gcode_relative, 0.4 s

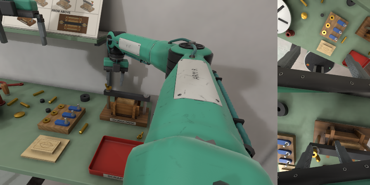R 773 -260 171, 1 5 -100, 2 -100 -5, 54. L 684 47 373, 0 0 -100, 0 -100 0, 110. Camera 119 -240 503, 84 -19 -50, -17 -98 10

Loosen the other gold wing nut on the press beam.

T1 G91 G1 X-32.1 Y13.3 Z0.9 A0.1 B-0.2 C1.2 S54.5
T2 G91 G1 X-0.5 Y2.4 Z0.4 A0.0 B0.0 C0.1 S110.0
